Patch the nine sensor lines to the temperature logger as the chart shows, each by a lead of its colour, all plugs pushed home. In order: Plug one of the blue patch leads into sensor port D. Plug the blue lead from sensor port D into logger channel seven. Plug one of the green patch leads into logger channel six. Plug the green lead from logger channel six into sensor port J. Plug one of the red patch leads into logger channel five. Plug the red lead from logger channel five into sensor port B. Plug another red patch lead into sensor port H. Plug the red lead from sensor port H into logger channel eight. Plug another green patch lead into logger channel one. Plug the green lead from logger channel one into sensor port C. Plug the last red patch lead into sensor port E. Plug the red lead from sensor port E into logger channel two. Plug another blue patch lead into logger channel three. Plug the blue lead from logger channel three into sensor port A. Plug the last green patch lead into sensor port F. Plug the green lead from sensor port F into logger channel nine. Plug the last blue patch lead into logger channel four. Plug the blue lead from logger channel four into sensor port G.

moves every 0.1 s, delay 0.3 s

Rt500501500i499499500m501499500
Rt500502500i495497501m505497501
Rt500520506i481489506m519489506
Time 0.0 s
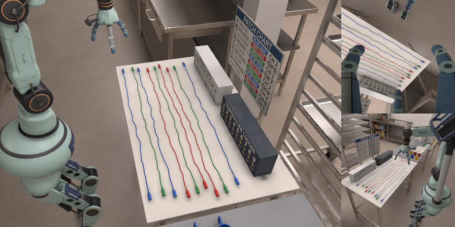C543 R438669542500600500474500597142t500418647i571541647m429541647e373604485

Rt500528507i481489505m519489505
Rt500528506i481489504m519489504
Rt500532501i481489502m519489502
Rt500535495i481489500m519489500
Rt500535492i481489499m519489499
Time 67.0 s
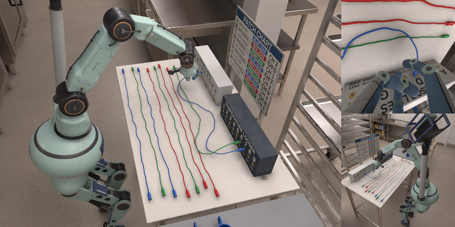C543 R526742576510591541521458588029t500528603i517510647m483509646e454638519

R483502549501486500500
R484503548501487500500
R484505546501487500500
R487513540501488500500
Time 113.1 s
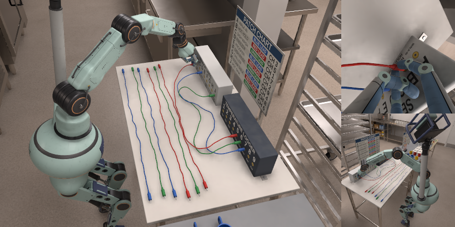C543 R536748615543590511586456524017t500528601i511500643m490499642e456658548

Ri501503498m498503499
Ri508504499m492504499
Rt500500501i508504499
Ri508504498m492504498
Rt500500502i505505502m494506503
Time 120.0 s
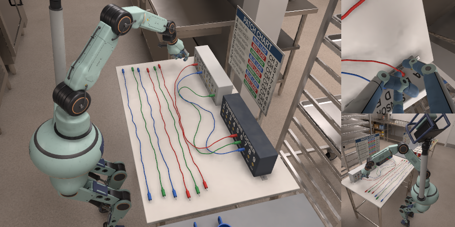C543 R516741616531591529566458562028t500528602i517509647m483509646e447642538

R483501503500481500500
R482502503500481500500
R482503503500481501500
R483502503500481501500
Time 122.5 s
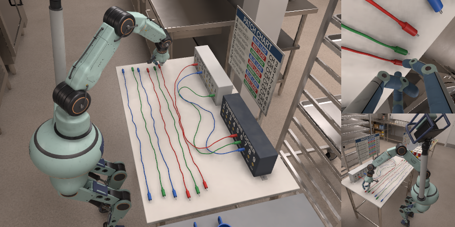C543 R488755624490591541479458588028t500528602i517509647m483509646e450648543

R500505500
R500505500
R500505500
hold
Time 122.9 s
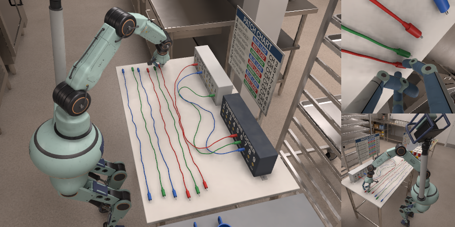C543 R488758624490591541478458588028t500528602i517509647m483509646e451649543

R500502500
R500500500i500501499
hold
hold
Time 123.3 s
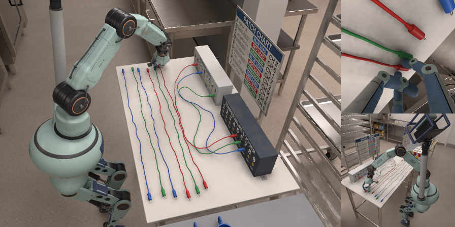C543 R488759624490591541478458588028t500528602i516509647m483509646e452650544

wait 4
R500499500
hold
hold
hold
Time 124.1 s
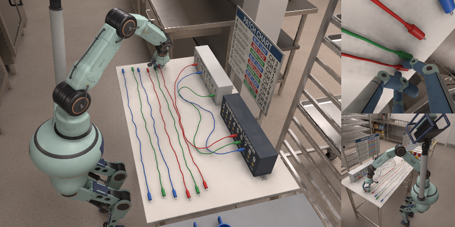C543 R488759624490591541478458588029t500528602i517510646m483509646e452650544

hold
Ri487492495m514493494
Ri485491492m516491491
Ri485491491m516491491
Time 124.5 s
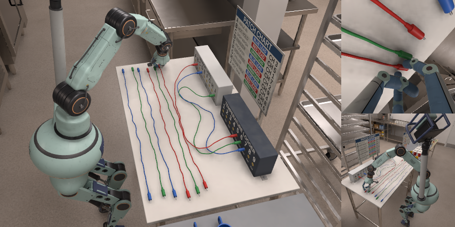C543 R488759624490591541478458588029t500528602i517510646m483509646e451649544

Ri484492489m516492489
Rm517495490
Ri484496490
Rt500500499i484497491m516498491
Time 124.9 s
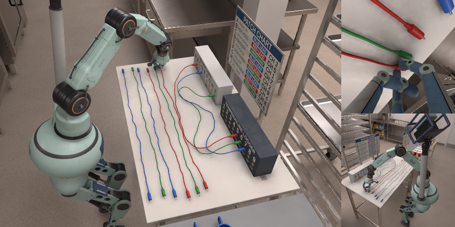C543 R488759624490591541478458588018t500528602i511503643m489502643e451649543

Rt500500498
hold
hold
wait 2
R499492500500501500500
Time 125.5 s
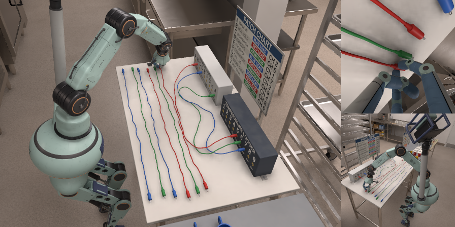C543 R488759624490591541478458588017t500528600i511502643m490501643e451649543

R500482500500503500500
R501472498500505500500
R503468495500507500500
R508476486500511500500
R515486477500515500500
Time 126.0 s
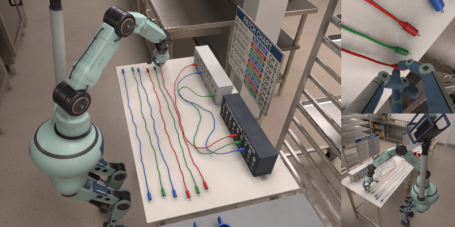C543 R488752623492591541482458589017t500528600i511502643m490501643e449646541

R519493472500517500500
R520496470500517500500
R519498469500517500500
R519498469499517500500
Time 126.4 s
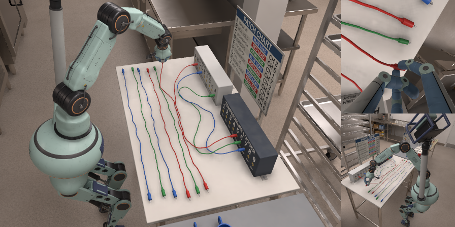C543 R494744614501590543501457590017t500528600i511502643m490501643e446639533

R520498470499517500500
R521498470500518500500
R520498470500518500500
R519498469500518500500
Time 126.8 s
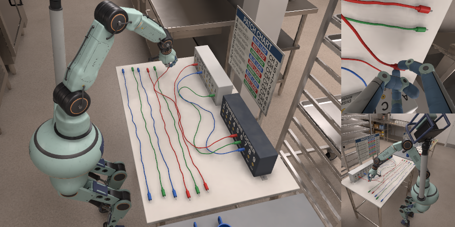C543 R503743601512591541525458587017t500528600i511502643m490501642e445635526

R520497469500518499500
R520497469499518499500
R520498469499518500500
R520498470500517500500
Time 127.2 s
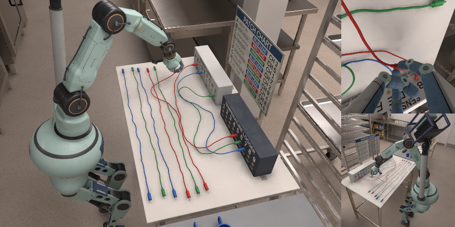C543 R512742587523590537547457577017t500528600i511502643m490501642e444632521

R520498469500518500500
R520498470500518500500
R520498470499518500500
R520498470499518500500
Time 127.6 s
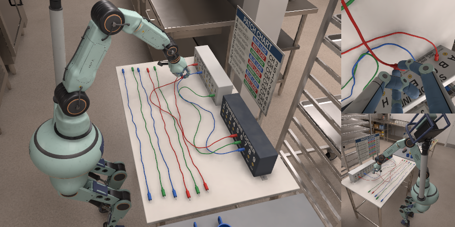C543 R521741573531590529567457561017t500528600i511502643m490501642e444631517

R521499470500518499500
R522500473500517499500
R525506480500515500500
R526512490499513500500
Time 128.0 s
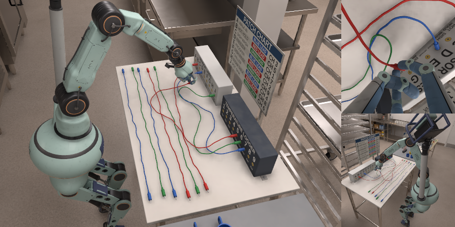C543 R530741559538590520581457541017t500528600i511502643m490501642e445631514

R521512497499509500500
R515510501500505499500
R508506501500502499500
R502502501
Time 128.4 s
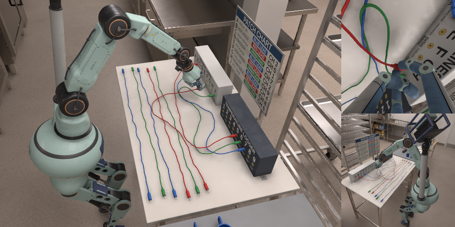C543 R541745554541591512587458525017t500528600i511502643m490501642e452636516

hold
hold
hold
R502501500
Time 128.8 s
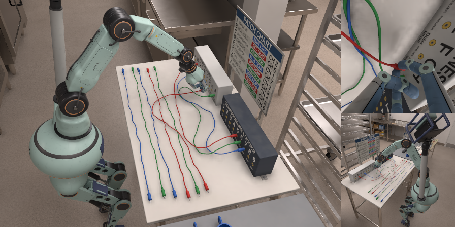C543 R543746554542590511587457523017t500528600i511502643m490501642e454637517

R504502501
R505503501500499501500
R505503501
R505503501
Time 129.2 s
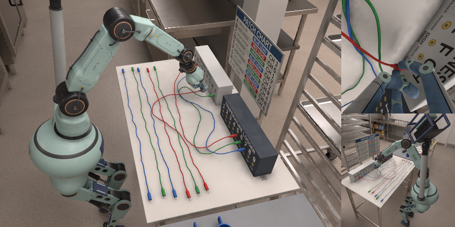C543 R544746554542590511587457523017t500528600i511502643m490501642e454638517

R504502500
R504501500
R504500501
R504500502
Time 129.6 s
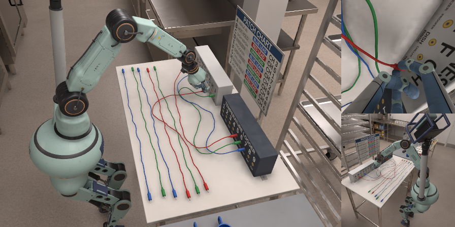C543 R546748554541591511587458524017t500528600i511502643m490501642e456640518

R503500501
R503500501
R503500501
R504500501
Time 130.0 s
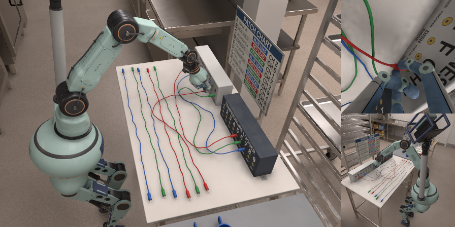C543 R547748555541591511587458524017t500528600i511502643m490501642e457640518

R505500501
R506499501
R506499501
R505500501
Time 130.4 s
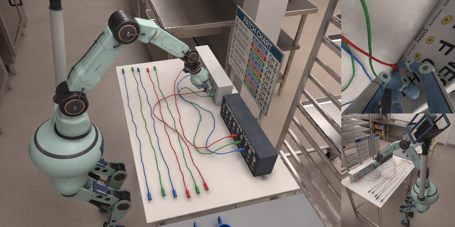C543 R549748555541591511587458524017t500528600i511500642m489499642e458641518

R500500500
hold
hold
hold
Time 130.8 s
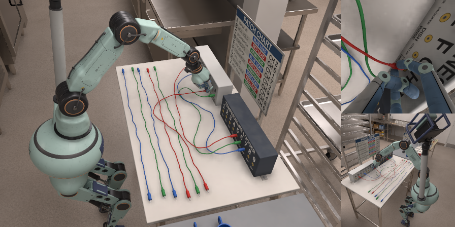C543 R550748556541591511587458524018t500528600i511499642m490497641e459642518

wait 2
R502500500
hold
R501500500
hold
R500501500
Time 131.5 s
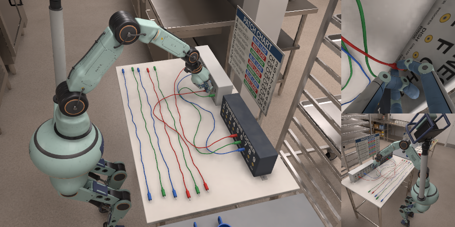C543 R550748555541591511587458524018t500528600i511499642m490497641e459642518

hold
hold
hold
R502500500
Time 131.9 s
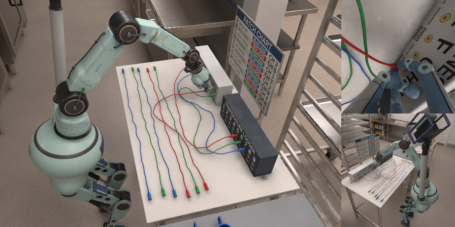C543 R550748555541591511587458524018t500528600i511499642m490498642e459642518

R503500501
R504500501
R504500501
R504500501
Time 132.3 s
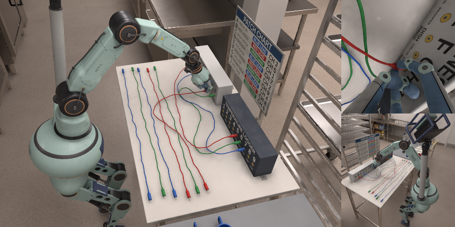C543 R550748555541591511587458524018t500528600i511499642m490497641e459642519

R504501501
hold
hold
R501500500
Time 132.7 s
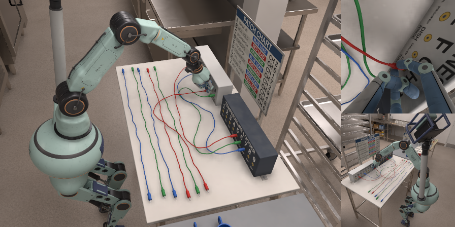C543 R551748556541591511587458524018t500528600i511498642m490497641e459643519

R499500500
R499500500
R499500500
hold
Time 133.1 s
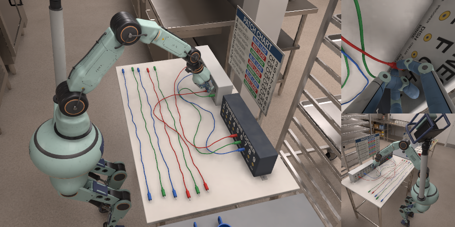C543 R551748556541591511587458524017t500528600i511499642m490498641e459642519

hold
Ri503503498m496504500
Rt500500501i508504499m492504499
Ri508504499m492504499
Rt500500502i510507502m490507502
Ri503506504m496507504
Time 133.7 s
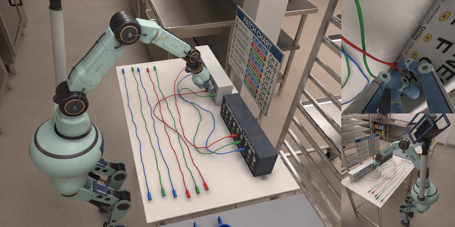C543 R551748556541591511587457524017t500528600i511501641m489500641e459642519

Ri498504504m501505504
Rt500500498m503503503
Ri497501502m503501502
hold
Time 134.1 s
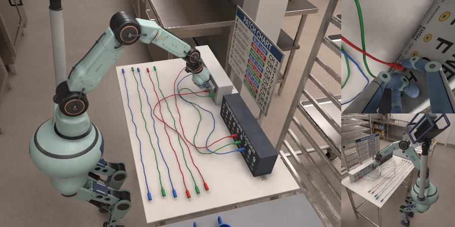C543 R551748556541591511587457524031t500528602i520508643m480507643e459642519

hold
R494502498500501500500
R488503497500502500500t500500501
R487503497t500500502
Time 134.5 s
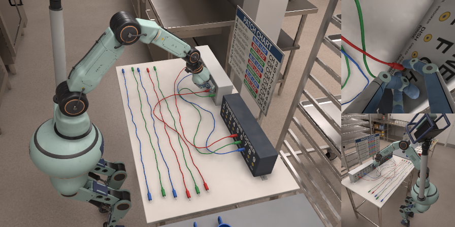C543 R551748556541591511587458524029t500528600i517509646m483509646e459642519

R490503498500501500500m500501501
R494502499
hold
hold
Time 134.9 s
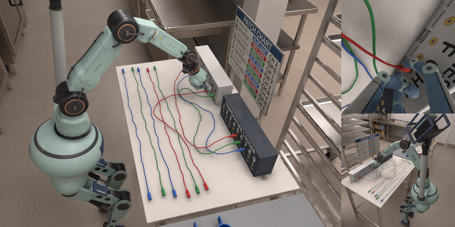C543 R546749554541590510588457522029t500528602i517509646m483509646e457640518

hold
Ri492496501m509495500
Rm508495500
Ri492496500m509495499
Ri492495498m508496498
Ri489495497m512494497
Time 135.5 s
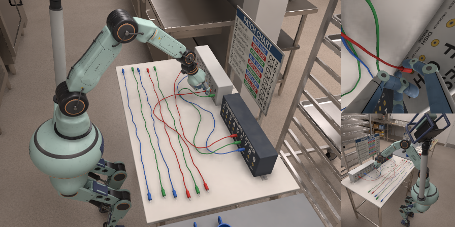C543 R545749554541591510588458522025t500528602i514508647m486508647e457640518

Ri488496497m512495496
Ri487497496m514496495
Ri485497494m515498493
Rt500500499i483498491m515500492
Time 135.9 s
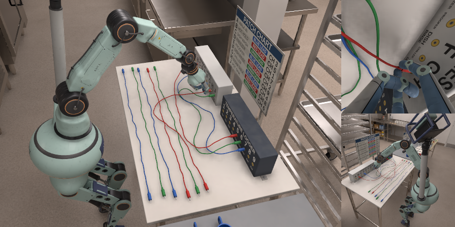C543 R545749554541591510588458522016t500528602i510504648m491503648e457640518

hold
hold
hold
R501499500
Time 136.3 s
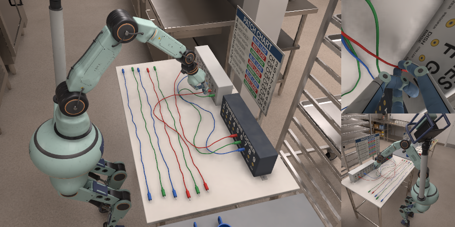C543 R545749554541591510588457522015t500528602i509503648m491503648e457640518

R502498500
R504498500
R507498501
R508498502
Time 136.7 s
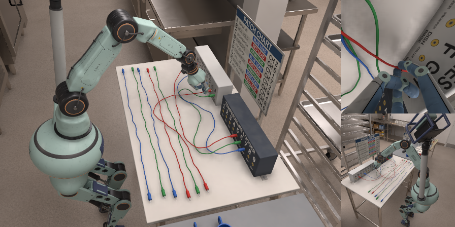C543 R545749554541591510588458522015t500528601i508503648m491503647e457640518

R509498503500500500500t500500501i498504499m503504499
R509499503t500500499i497509499m505509500
R509500502i496514499m506513500
Ri496515501m504514502
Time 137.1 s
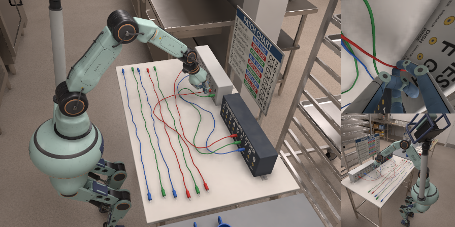C543 R547748555540591510588458522015t500528602i509498646m491498646e458641518

Ri496514502m504515502
R506499502i494514502m504515502
hold
Rt500500502i508505500m492505500
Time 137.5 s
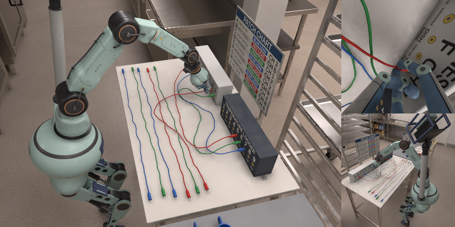C543 R548748555540591510588459522015t500528600i510501646m491501646e458642519

Ri508504500
Ri508504500
Ri508505499m493506499
Rt500500498i503504500m496504500
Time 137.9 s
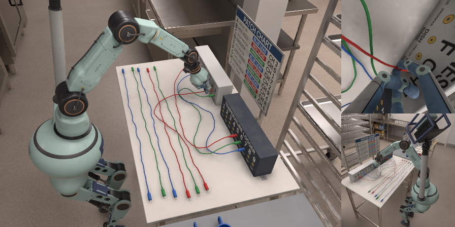C543 R549748555541591510588458522021t500528602i514504646m487503646e458642519

Ri500503501m499503501
Ri498502501m501502501
hold
Rm502500500
